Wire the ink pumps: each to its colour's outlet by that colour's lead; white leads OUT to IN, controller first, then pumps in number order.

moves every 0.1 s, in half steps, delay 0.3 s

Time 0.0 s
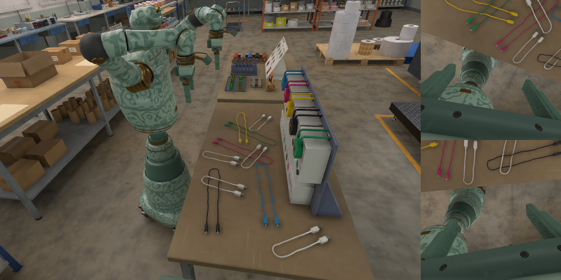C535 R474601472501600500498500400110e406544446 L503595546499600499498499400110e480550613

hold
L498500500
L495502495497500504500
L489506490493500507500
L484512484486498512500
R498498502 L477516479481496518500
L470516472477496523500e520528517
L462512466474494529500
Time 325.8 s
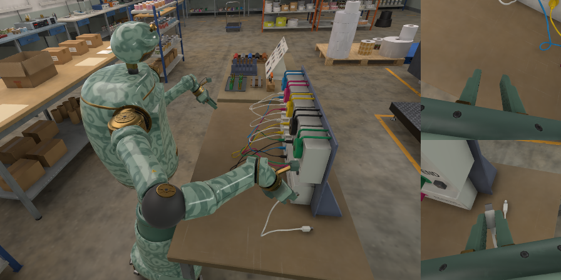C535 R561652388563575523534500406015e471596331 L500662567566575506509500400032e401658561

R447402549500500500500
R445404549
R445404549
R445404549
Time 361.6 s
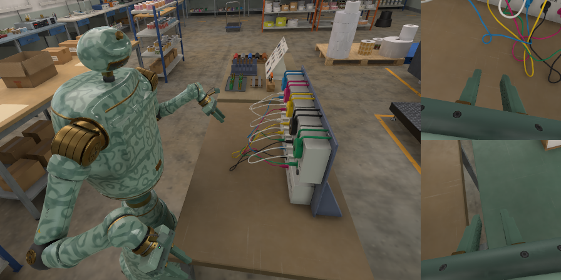C535 R477662330566575489483499401032e377655341 L510662527566574489484500401032e413659546

done
